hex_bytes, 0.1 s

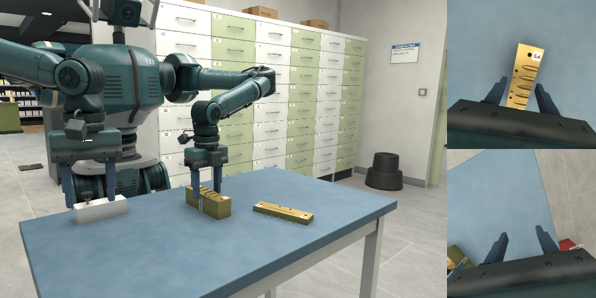R -238 191 522, 0 100 0, -87 0 -48, 58. L -43 268 780, 0 100 0, 78 -1 63, 58. Base. Camera 320, 0 19 98, 100 0 0

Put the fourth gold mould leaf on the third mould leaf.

80080080080080080079776D8797847FF7FF7C9797800800800
